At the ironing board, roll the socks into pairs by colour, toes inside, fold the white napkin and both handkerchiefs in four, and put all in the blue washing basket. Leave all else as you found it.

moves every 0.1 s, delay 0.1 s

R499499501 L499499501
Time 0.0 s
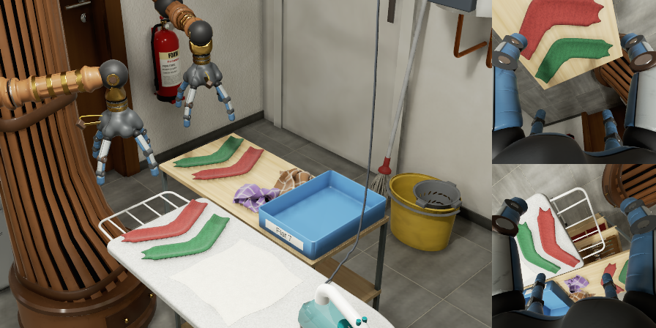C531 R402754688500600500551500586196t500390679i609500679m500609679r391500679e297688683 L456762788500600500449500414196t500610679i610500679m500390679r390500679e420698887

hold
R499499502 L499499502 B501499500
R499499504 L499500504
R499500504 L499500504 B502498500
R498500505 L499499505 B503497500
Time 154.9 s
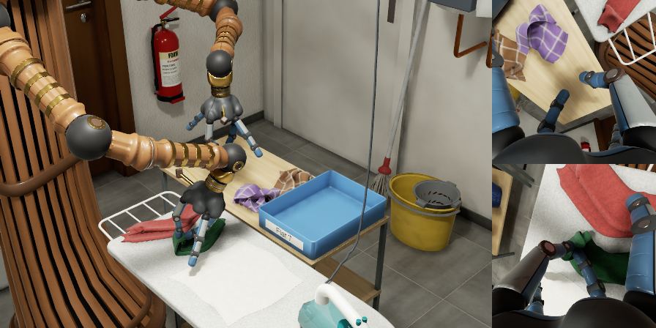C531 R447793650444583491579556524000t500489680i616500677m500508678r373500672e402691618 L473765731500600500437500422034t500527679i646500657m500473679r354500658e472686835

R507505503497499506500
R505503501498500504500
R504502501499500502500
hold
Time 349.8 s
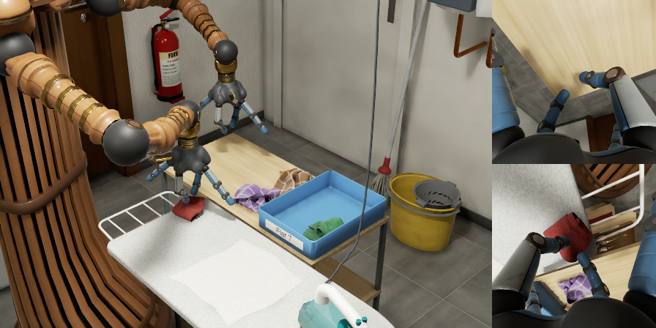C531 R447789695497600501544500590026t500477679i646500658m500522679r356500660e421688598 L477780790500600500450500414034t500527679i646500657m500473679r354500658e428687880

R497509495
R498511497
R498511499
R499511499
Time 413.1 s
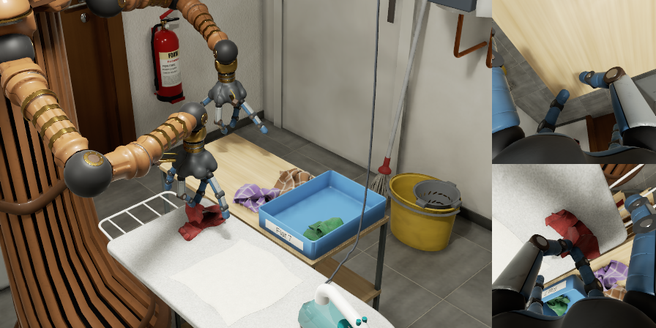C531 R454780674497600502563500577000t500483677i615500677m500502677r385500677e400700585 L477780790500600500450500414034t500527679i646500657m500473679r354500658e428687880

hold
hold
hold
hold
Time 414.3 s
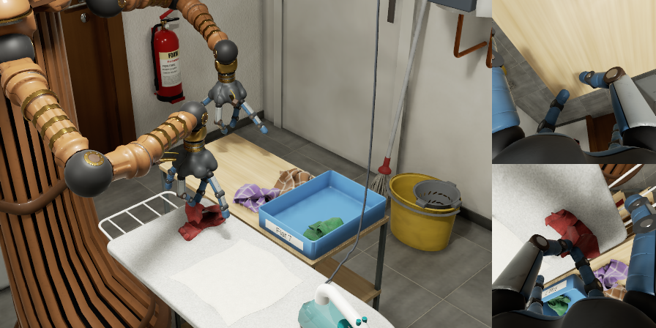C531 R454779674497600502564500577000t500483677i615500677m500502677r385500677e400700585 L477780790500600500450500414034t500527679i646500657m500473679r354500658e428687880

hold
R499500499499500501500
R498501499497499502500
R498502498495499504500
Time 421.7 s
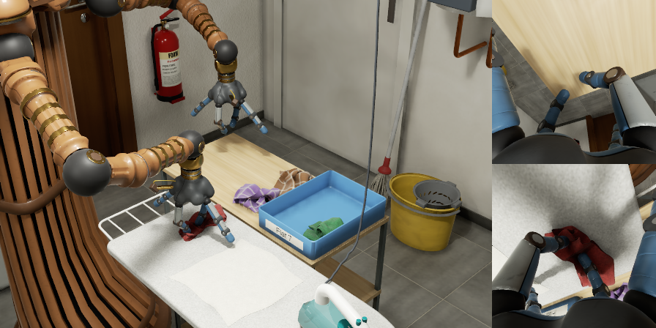C531 R451800670497600501560501580022t500478677i645500658m500520676r357500660e400699585 L476780790500600500450500414034t500527679i646500657m500473679r354500658e428687879

R500503502t500521487i492500506m500472481r508500506
R500500502t500512493i492500506m500483489r508500506
R500498502i492500506r508500506
R500499502i492500505r508500505
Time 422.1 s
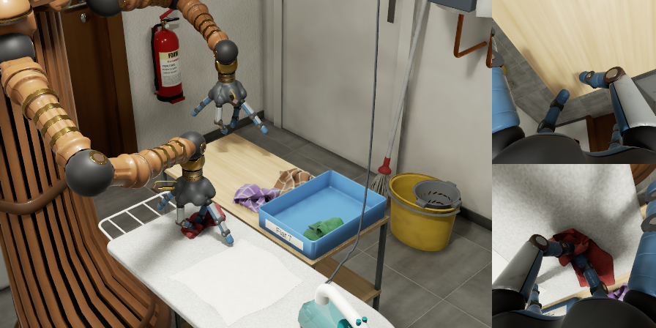C531 R452801671497600501560501580001t500488673i636500666m501508670r366500668e401700586 L477780790500600500450500414034t500527679i646500657m500473679r354500658e428687880

R500500501t500513492i492500505m499483489r507500505
R501500501t500514492i492500505m499483489r505500503e503498501
R501499502t500515492i492500505m499482489r505500503e503499501
Rt500515491i492500505r501500500e502500501
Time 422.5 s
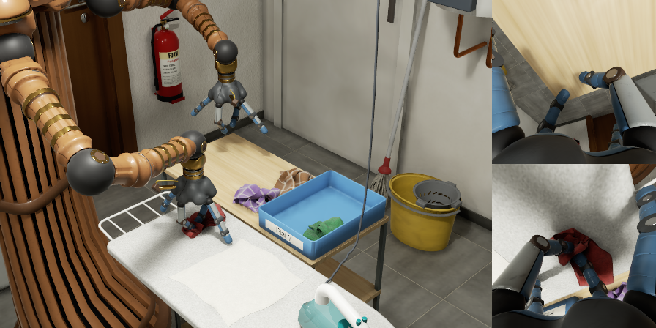C531 R452801672497600501561501580001t500488675i626500672m501508671r374500673e402700586 L477780790500600500450500414034t500527679i646500657m500473679r354500658e428687880

R499500501t500515490i491500504m499481487r502500501
Rt500516490i493500503m499480486r503500501
Ri495500502r504500502
Rr504500502
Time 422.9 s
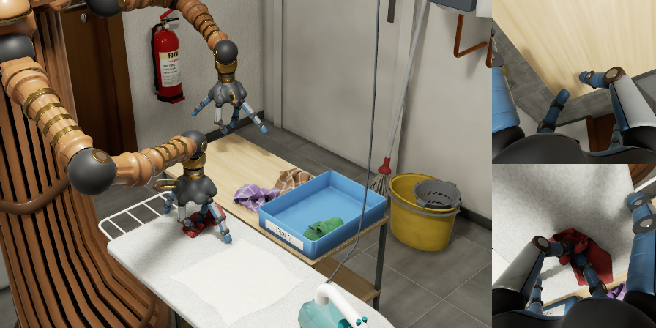C531 R452801672497600501560501580001t500488675i617500676m501508672r378500675e402699586 L477780790500600500450500414034t500527679i646500657m500473679r354500658e428687880

Rr504500502
hold
Rr503500501
Rr502500501
Rr503500501
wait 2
R499498500
R499496500
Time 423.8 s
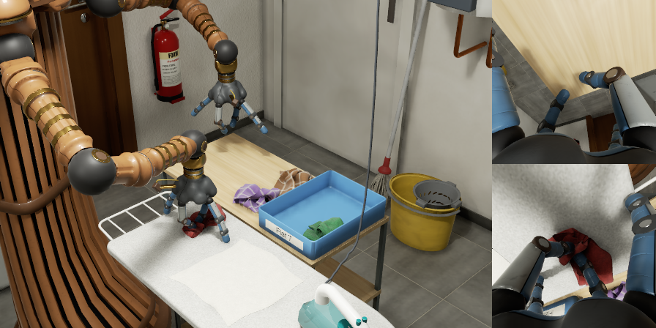C531 R452800672497600501560501580001t500488675i616500677m501508672r384500677e402699586 L477780790500600500450500414034t500527679i646500657m500473679r354500658e428687880

R499491499
R499486499
R499483500501501500500
R499482500
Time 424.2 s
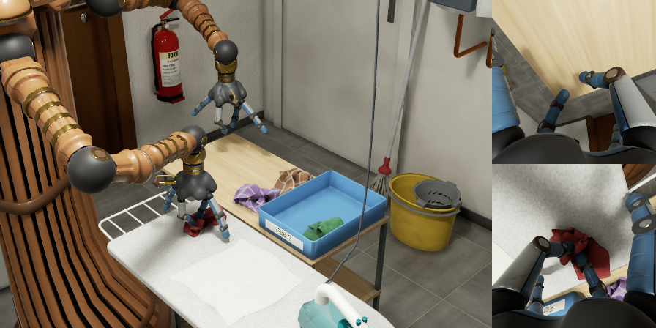C531 R453795673497600502561500579000t500488675i616500677m501508672r384500677e402697585 L477780790500600500450500414034t500527679i646500657m500473679r354500658e428687880

R500482501500501500500e504491499
R501483502500502500500e506490500
R502484503500502500500
R501486503
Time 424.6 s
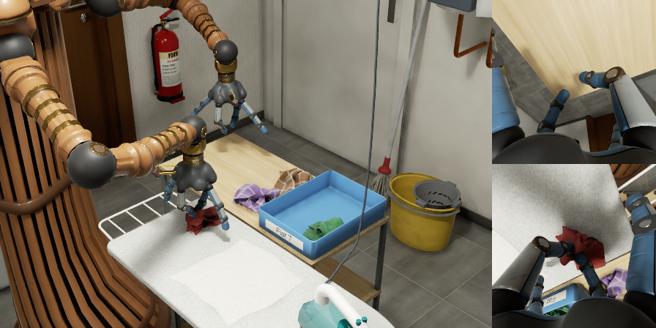C531 R454787673497600502563500578000t500488675i616500677m501508672r384500677e404693584 L477780790500600500450500414034t500527679i646500657m500473679r354500658e428688880

R500490503500501500500
R500493502
hold
hold
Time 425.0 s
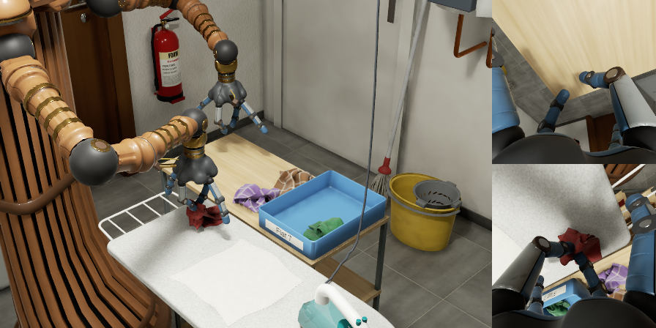C531 R454784675497600502564500577000t500488675i616500677m501508672r384500677e404692585 L477780790500600500450500414034t500527679i646500657m500473679r354500658e428687880

R499500499
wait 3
R499496500
R499493500
R499488500500501500500
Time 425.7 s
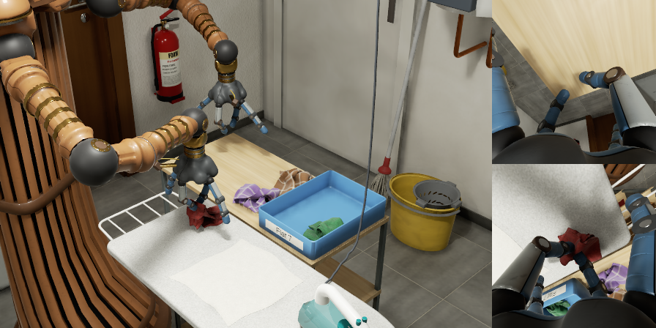C531 R454783675497600502563500577000t500488675i616500677m501508672r384500677e405692585 L477780790500600500450500414034t500527679i646500657m500473679r354500658e428687880

R499482500
R499477500500501500500
R499475500500501500500
R499475499500501500500e504486499
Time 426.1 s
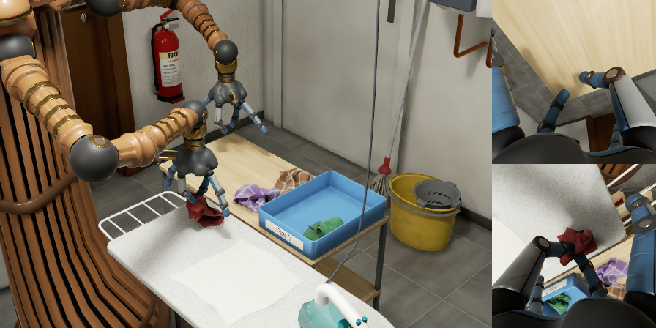C531 R454775675497600502565500576000t500488675i616500677m501508672r384500677e405688584 L477780790500600500450500414034t500527679i646500657m500473679r354500658e428687880

R499476499500502500500e504484498
R499475500e503487498
R498475499500501500500e501488497
R496474497500501500500
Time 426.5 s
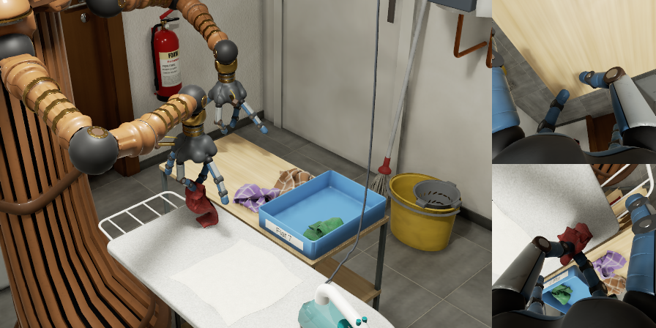C531 R454764675498600502566500575000t500488675i616500677m501508672r384500677e406681582 L477780790500600500450500414034t500527679i646500657m500473679r354500658e428687880

R493475496500502500500
R491475494
R489475493500501501500
R489476492500502501500
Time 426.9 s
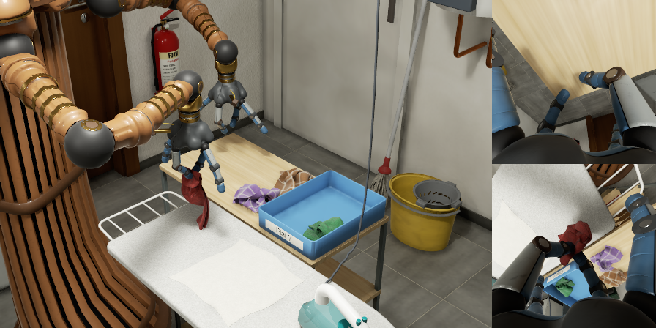C531 R452753673498600502568500573000t500488675i616500677m501508672r384500677e403676579 L477780790500600500450500414034t500527679i646500657m500473679r354500658e428687880

R488478492
R488481491500501500500e491486491
R487484491500502500500
R486486491
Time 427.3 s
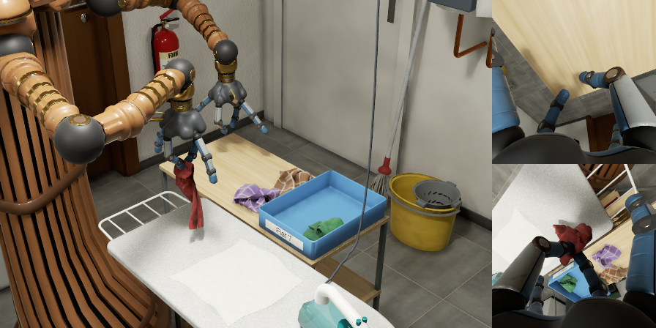C531 R447744669498600502570500572000t500488675i616500677m501508672r384500677e399670575 L477780790500600500450500414034t500527679i646500657m500473679r354500658e428688880

R486487490500502501500
R485488488
R483489487500502500500
R482489487500502500500
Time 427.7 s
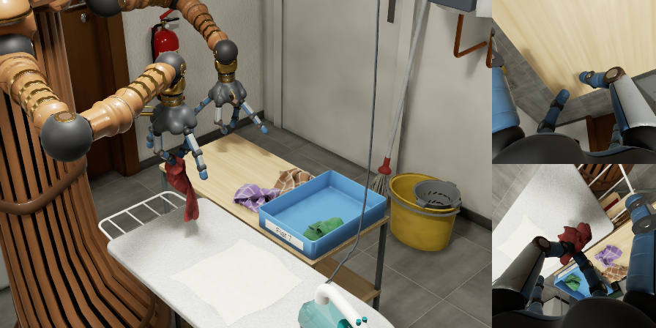C531 R441738665498600502572500570000t500488675i616500677m501508672r384500677e392668571 L477780790500600500450500414034t500527679i646500657m500473679r354500658e428688880

R481490486500502500500
R479491485
R478492484500502501500
R478493483e473492487
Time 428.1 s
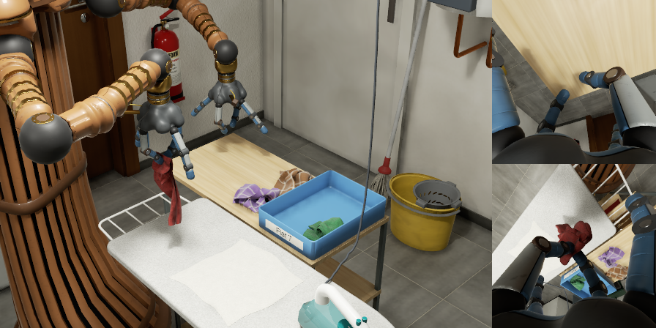C531 R432734659498600502573500568000t500488675i616500677m501508672r384500677e381666565 L477780790500600500450500414034t500527679i646500657m500473679r354500658e428688880

R478494482500502500500e471495489
R478496484e472497490
R481498486500501501500
R486498489500501501500
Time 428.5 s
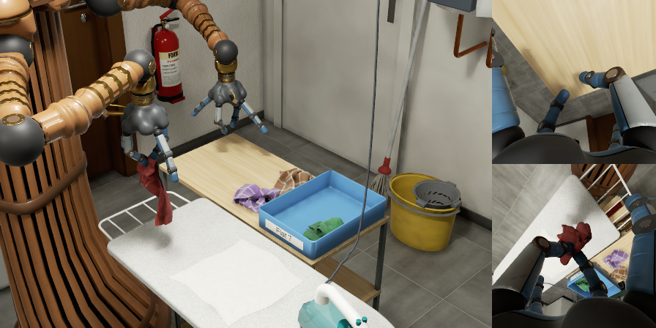C531 R423732652498600503575500566000t500488675i616500677m501508672r384500677e369664561 L476780790500600500450500414034t500527679i646500657m500473679r354500658e428688880

R492499493
R495500497
hold
hold
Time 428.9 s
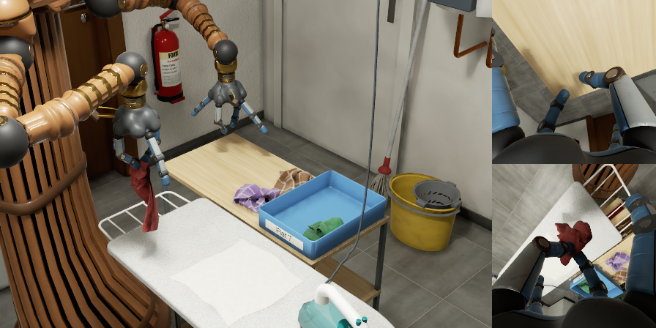C531 R420732649498600503576500565000t500488675i616500677m501508672r384500677e365664560 L477780790500600500450500414034t500527679i646500657m500473679r354500658e428688880

hold
hold
hold
hold
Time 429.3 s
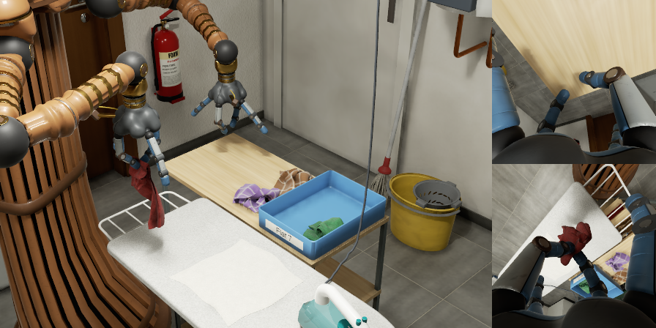C531 R420732649498600503576500565000t500488675i616500677m501508672r384500677e365664560 L477780790500600500450500414034t500527679i646500657m500473679r354500658e428688880

hold
hold
hold
hold
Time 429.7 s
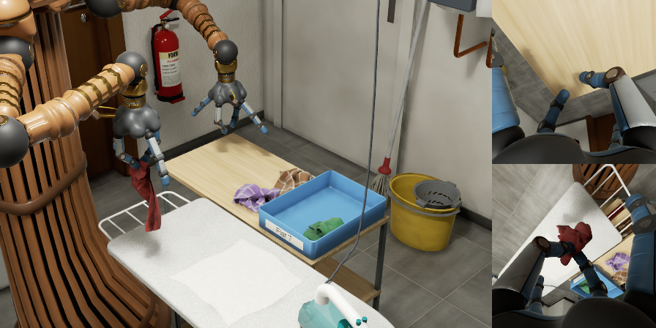C531 R420732649498600503576500565000t500488675i616500677m501508672r384500677e365664560 L477780790500600500450500414034t500527679i646500657m500473679r354500658e428688880

hold
hold
hold
hold
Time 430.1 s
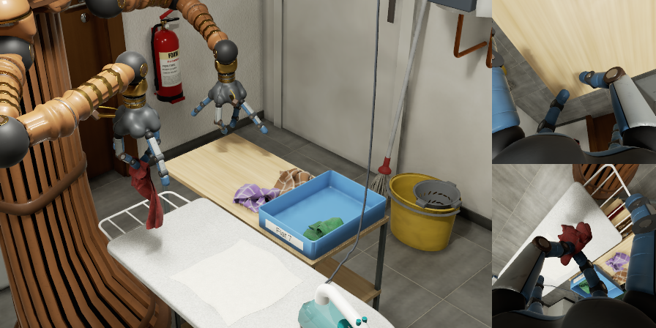C531 R420732649498600503576500565000t500488675i616500677m501508672r384500677e365664560 L477780790500600500450500414034t500527679i646500657m500473679r354500658e428688880

hold
hold
hold
hold
